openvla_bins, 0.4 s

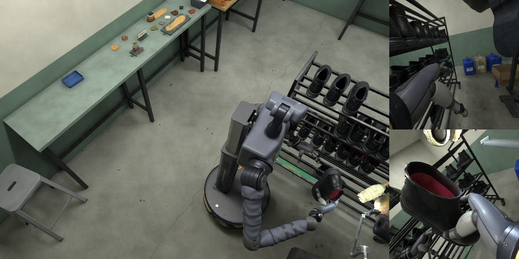R 726 345 1425, 18 -71 68, 98 12 -13, 65, tips 15 3 126, 20 82 125, 3 84 125, -12 85 122, -28 81 110. L 741 210 1683, 23 92 32, -87 5 49, 96, tips 15 12 123, 21 -106 124, 4 -106 125, -13 -107 122, -28 -104 102. Base. Camera 2283, -1 -53 -85

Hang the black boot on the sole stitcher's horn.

193 146 136 171 136 121 133 129 128 127 128 128 128 128 128 128 128 128 128 128 128 128 128 128 128 128 128 128 255 128 128 128 128 128 128 128 128 128 128 128 128 128 128 128 128 128 128
